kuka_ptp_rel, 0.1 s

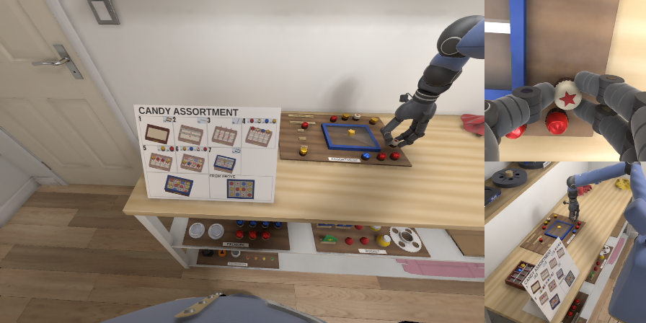R joints 126 54 -136 98 -75 14 -146, 753 -532 56, 0 -8 -100, 6 -99 8, 17, tips 0 -21 176, 15 18 178, -15 19 178. Torso joints 520. Base. Camera 134 1 554, 66 8 -74, 11 -99 -1

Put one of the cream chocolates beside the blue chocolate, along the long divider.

PTP_REL {A1 0.54, A2 -0.94, A3 0.54, A4 0.62, A5 -0.45, A6 0.79, A7 2.07}
GRIP(2.4)
